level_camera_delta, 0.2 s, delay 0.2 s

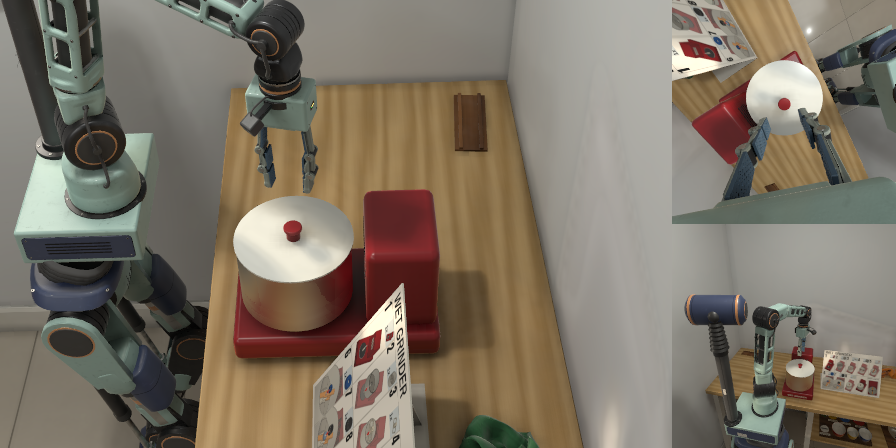R -110 1111 1225, 0 100 0, -97 0 25, 52. Base. Camera 1453, -2 71 71, 100 3 0

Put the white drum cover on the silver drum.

done
